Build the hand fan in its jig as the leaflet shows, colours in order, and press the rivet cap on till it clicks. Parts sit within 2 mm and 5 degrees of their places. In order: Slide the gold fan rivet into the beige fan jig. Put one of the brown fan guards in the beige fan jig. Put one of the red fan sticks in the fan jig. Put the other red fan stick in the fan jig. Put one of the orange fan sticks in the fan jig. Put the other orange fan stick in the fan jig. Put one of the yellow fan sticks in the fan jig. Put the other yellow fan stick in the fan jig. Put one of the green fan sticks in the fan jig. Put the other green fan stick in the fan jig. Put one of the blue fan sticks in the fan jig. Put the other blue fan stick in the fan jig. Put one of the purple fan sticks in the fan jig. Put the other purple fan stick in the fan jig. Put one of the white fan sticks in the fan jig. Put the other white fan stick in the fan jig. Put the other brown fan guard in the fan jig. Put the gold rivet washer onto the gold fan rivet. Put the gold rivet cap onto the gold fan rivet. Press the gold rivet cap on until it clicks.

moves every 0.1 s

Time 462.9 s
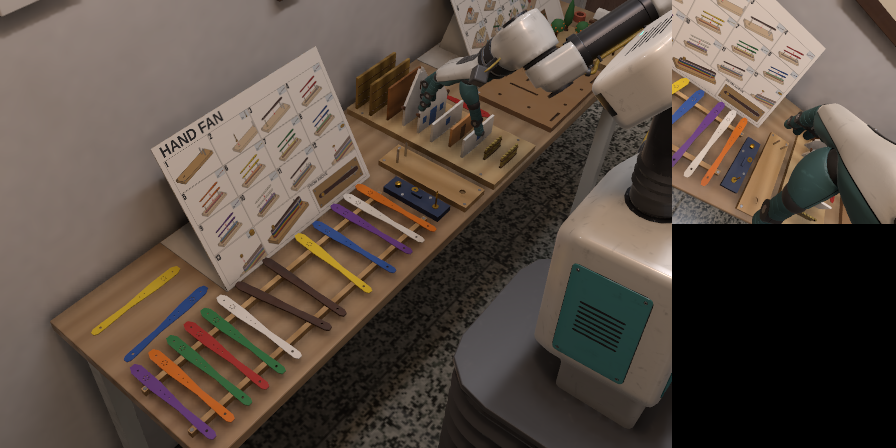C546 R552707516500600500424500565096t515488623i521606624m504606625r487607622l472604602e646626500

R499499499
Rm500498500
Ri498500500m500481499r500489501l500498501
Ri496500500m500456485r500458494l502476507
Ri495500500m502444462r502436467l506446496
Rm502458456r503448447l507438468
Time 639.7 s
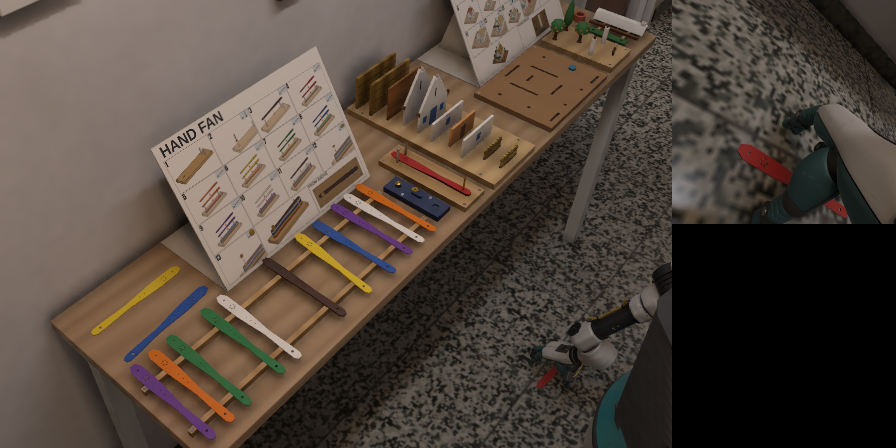C546 R654961548502600501431500572096t515491624i524603625m506604625r490540566l479539559e700837526

R500499498499500503500t500516501i500485501m500488500
Rt500513500i500488500m500488500
Rt500514500i500489500m500488500
Rt500515500i500488500m500488500
Rt500515500i500488500m500488500
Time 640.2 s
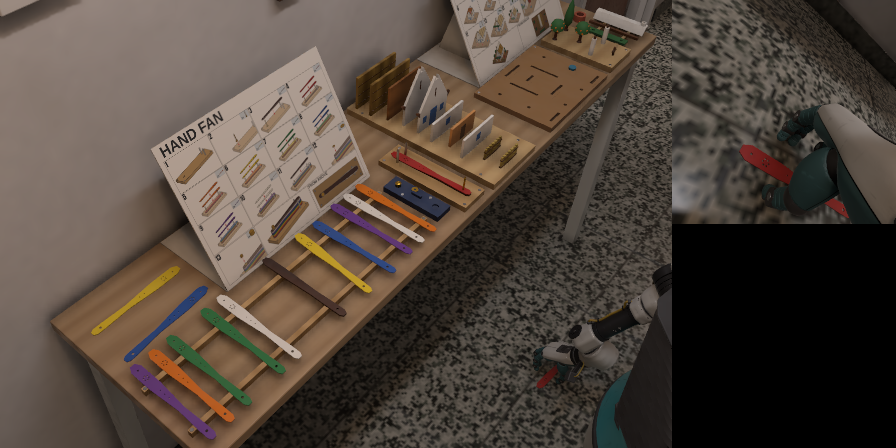C546 R654961547500600500431500573051t515516624i524581626m506584625r490540566l479539559e700837525

Rt500511500i500488500m500488500
Rt500509500i500488500m500488500
Rt500508500i500488500m500488500
Rt500504500i500494500m500489500
Rt500503500i500495500m500495500
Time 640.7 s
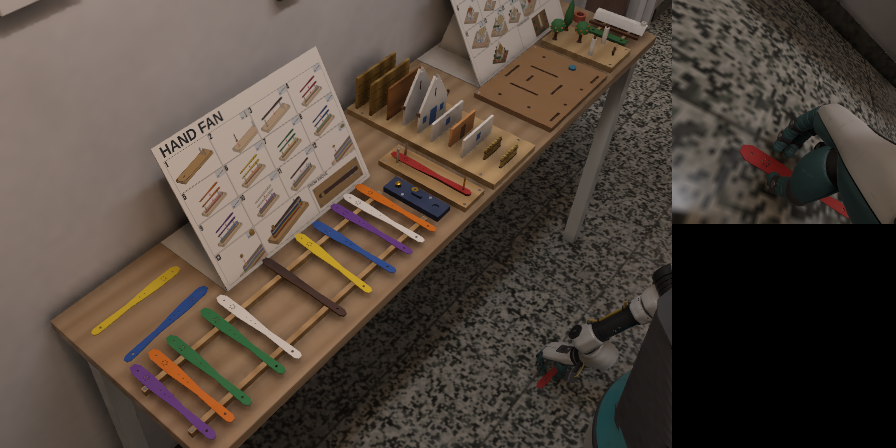C546 R654961547500600500431500573023t515528624i524565626m506566626r490540566l479539559e700837525

Rt500499500i500498500m500499500
Rt501508498i499494499m500497499r500500499l500500499
Rt500502500i500499500m500498500r501500500l500499500
Rt500508498i499496498m500495498r500500499l500500499
Rt499497501i500502500m501500500r500500501l500500501
Rt500498500
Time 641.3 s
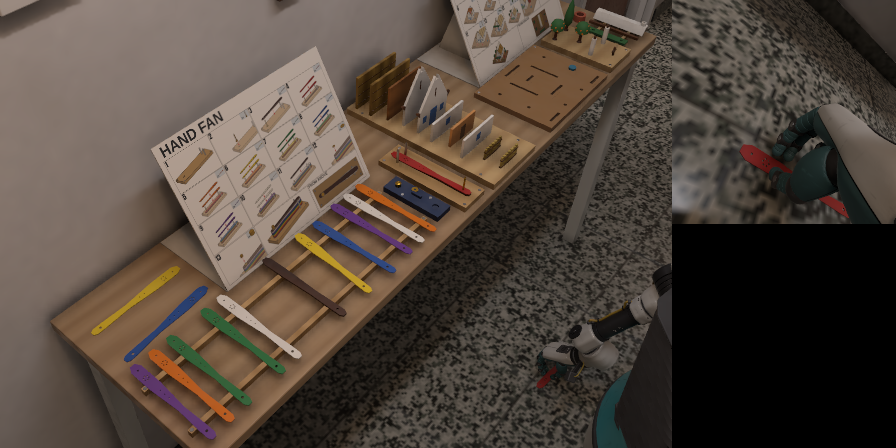C546 R654961547500600500431500573012t515534623i523560624m506562624r490540565l478539559e700837525

Rt500497501m500501501
hold
hold
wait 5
R500500500
R500501500
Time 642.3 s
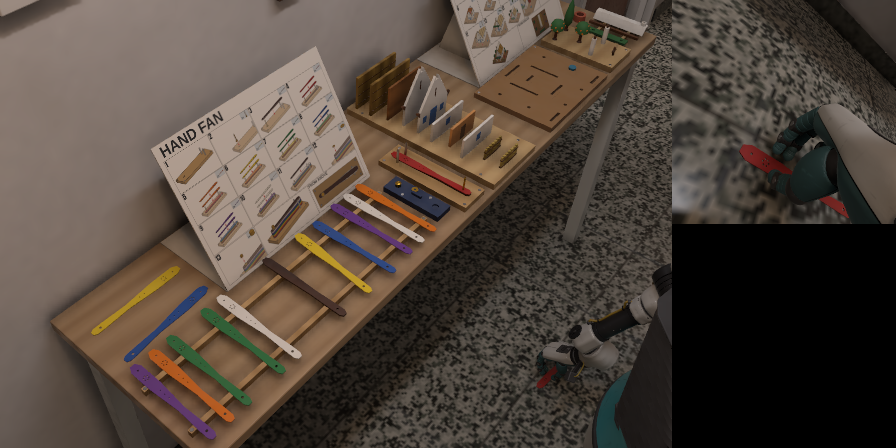C546 R654961548500600500431500573017t515531624i523563625m506563625r490540566l478539560e700837525

R500501500
R500501500
hold
hold
hold
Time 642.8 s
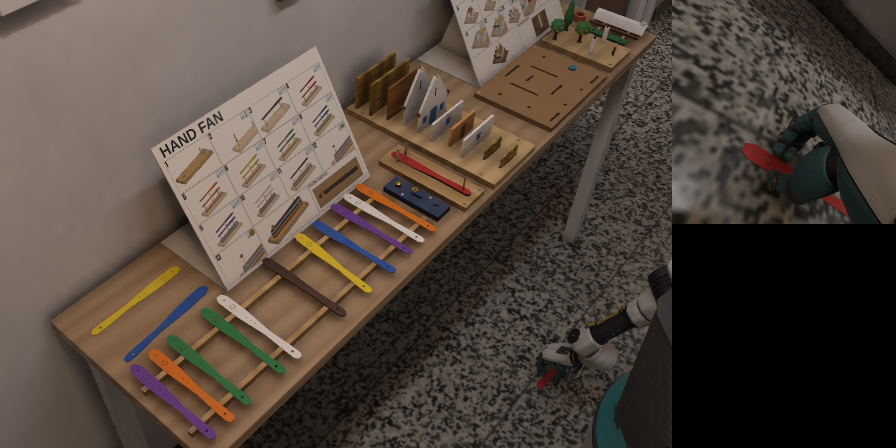C546 R654963547500600500431500573017t515531624i523563625m506563625r490540566l478539560e697838524

R499499501
R499501500
R499501500
R500500500
hold
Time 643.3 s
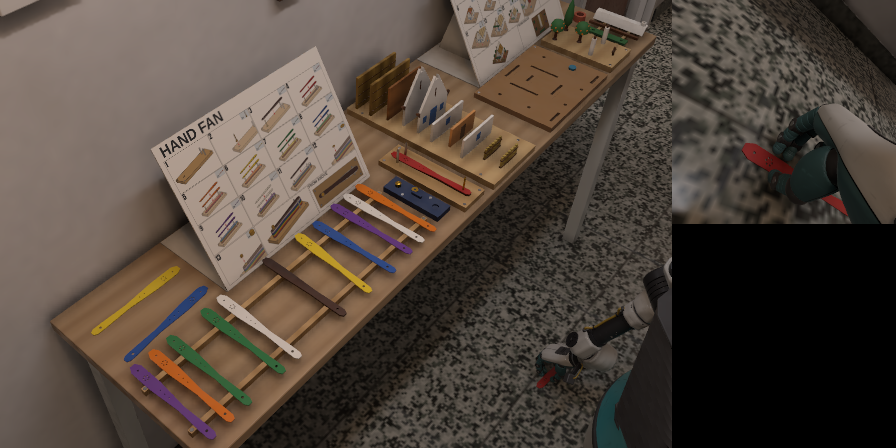C546 R654964548500600500431500573017t515531624i523563625m506563625r490540566l478539560e694838523

hold
hold
R500499500
R500500500
hold
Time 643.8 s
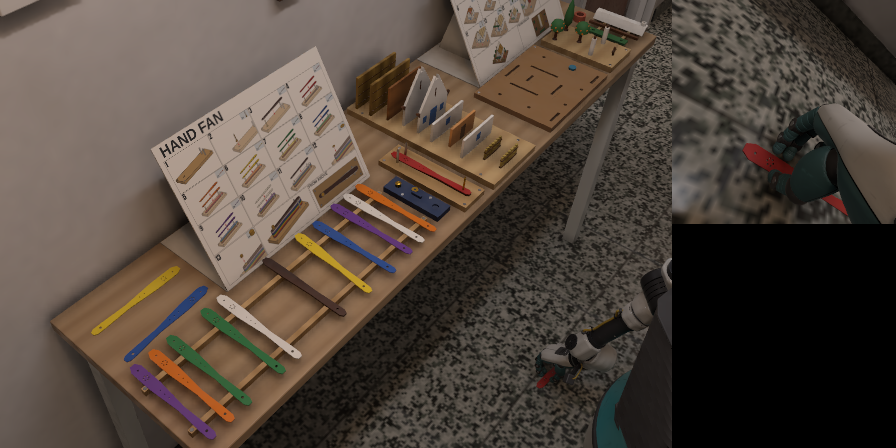C546 R654964548500600500431500573017t515531624i523563625m506563625r490540566l478539560e692838522

hold
hold
Rt500505500i500496500m500495500
hold
Ri500496500m500495500
Rt500504500i500496500m500495500
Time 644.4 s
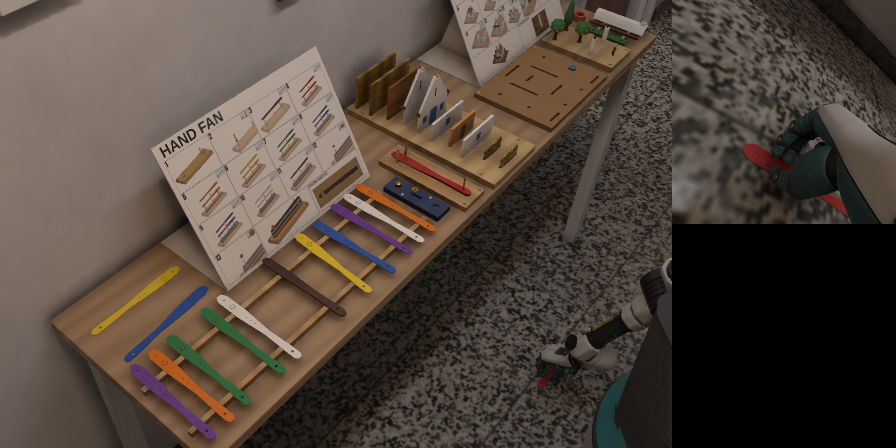C546 R654964548500600500431500573008t515535624i523559625m506558625r490540566l478539560e692839522

Rt500504500i500496500m500495500
Rt500499500i500495500m500499500
Ri500495500
Ri500495500
Rt500505499i500499499m500497499r500500499l501500499
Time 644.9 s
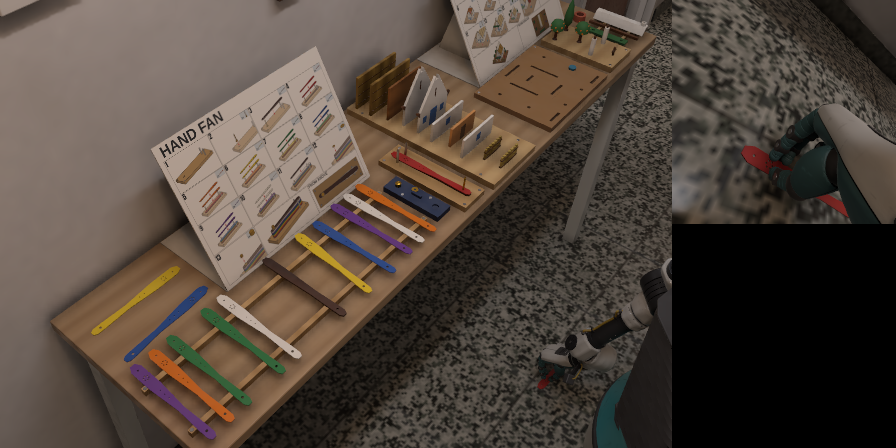C546 R654964548500600500431500573006t515534624i524552626m506557626r490540566l478539560e692838522

Rt500506499r500500497l501500498
Rl501500497
Rr500500497
Rr500501498l500501498
Rr500501498
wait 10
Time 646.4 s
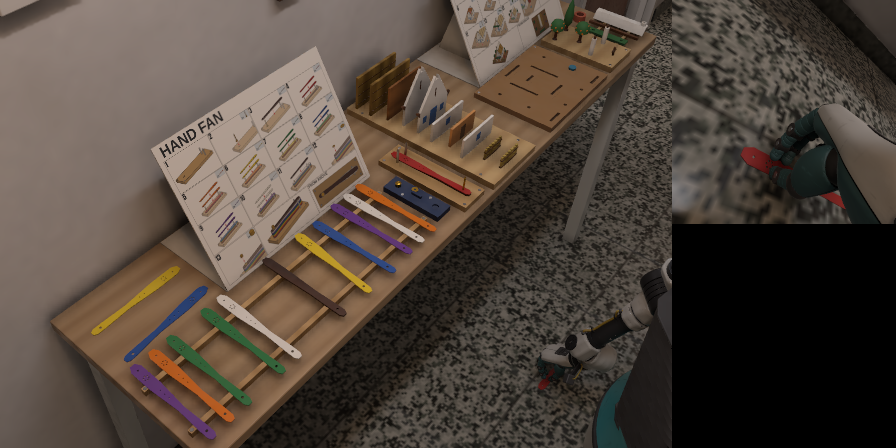C546 R654964548500600500431500573005t515535625i524553625m506557626r490541562l479540556e692838522

R500497500
hold
R500497500
hold
R500496500
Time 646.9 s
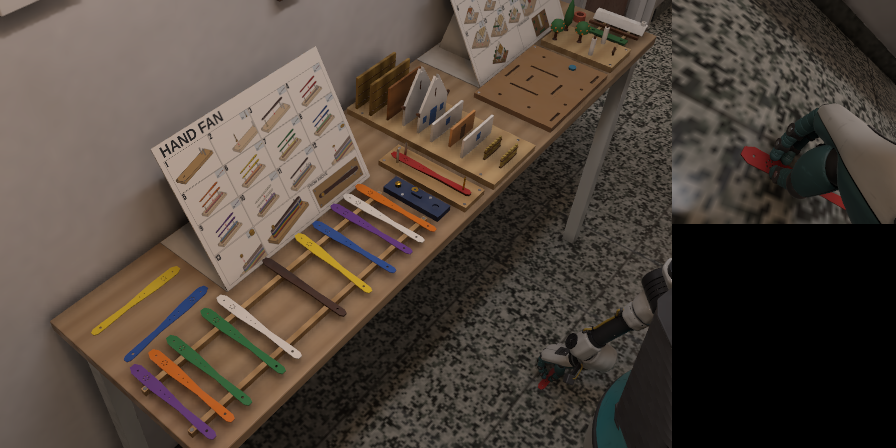C546 R654964548500600500431500573005t515536625i524553625m506557626r490541562l479540556e693838522

hold
R500496500
R500496500
R501496500
R501496500
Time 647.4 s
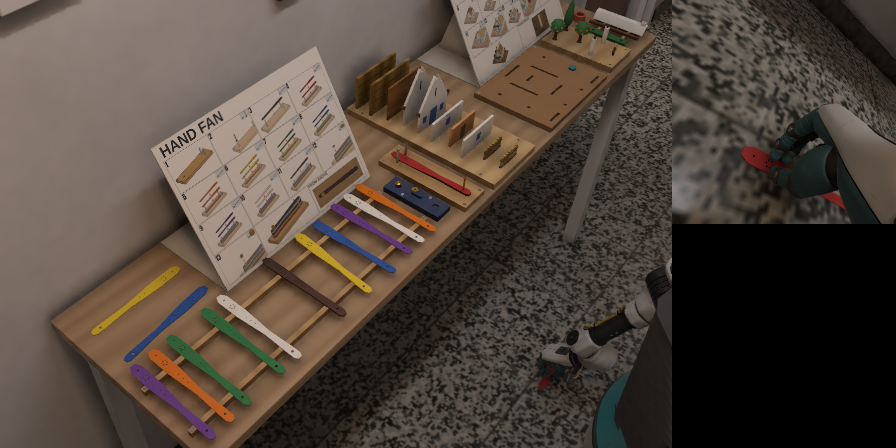C546 R654963547500600500431500573005t515536625i524553625m506557626r490541562l479540556e696838523

hold
hold
hold
R500495500
R500492500
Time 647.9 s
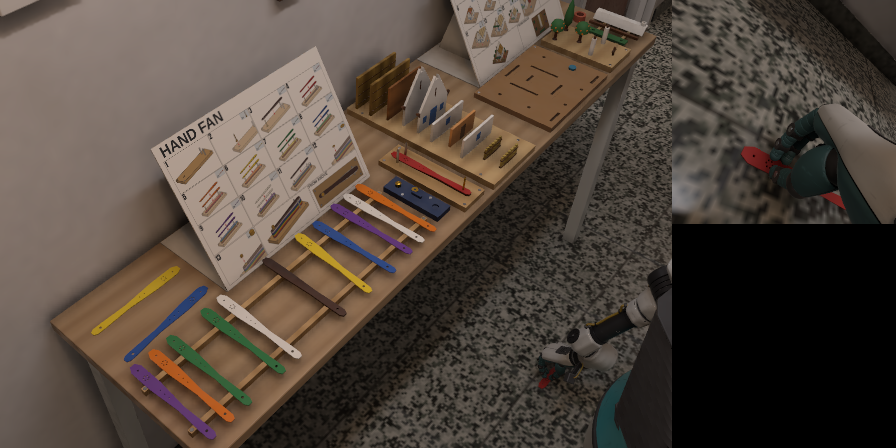C546 R654962547500600500431500573005t515536625i524553625m506557626r490541562l479540556e698838524

R500489501500502500500
R501487501500504500500
R503485502500507500500
R505483502500510500500
R506482503500512500500
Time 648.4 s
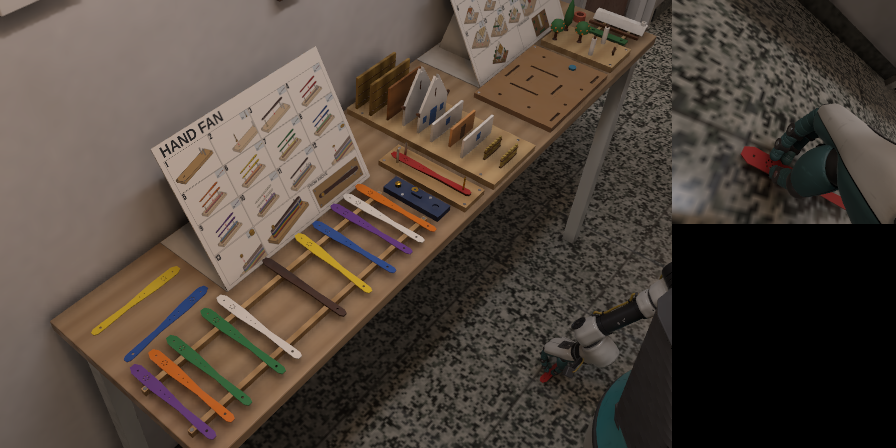C546 R655956548500600500439500579005t515536625i524553625m506557626r490541562l479540556e707836528

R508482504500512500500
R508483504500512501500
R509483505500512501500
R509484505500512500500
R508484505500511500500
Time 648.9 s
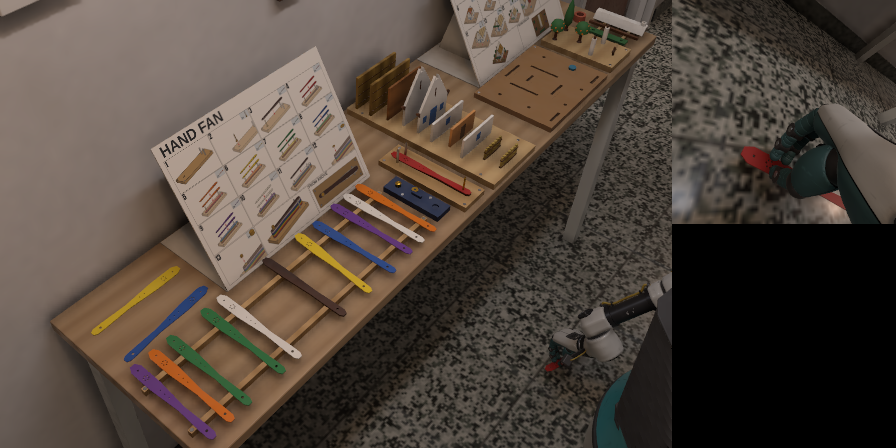C546 R659948551500600500457500590005t515536625i524553625m506557626r490541562l479540556e716832531

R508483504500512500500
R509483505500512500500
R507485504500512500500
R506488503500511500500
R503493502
